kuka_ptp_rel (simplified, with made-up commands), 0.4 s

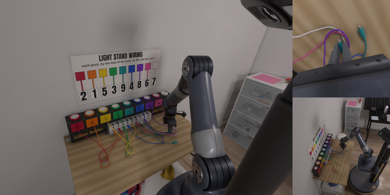R joints 21 45 94 -11 42 100, 457 -182 46, -5 -12 -99, -92 39 0, 12. Torso joints 445. Base. Camera -84 386 712, 73 -49 -49, -53 -85 5

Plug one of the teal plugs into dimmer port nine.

PTP_REL {A1 -4.23, A2 -3.70, A3 -5.46, A4 2.82, A5 5.35, A6 -30.39}
GRIP(0.0)
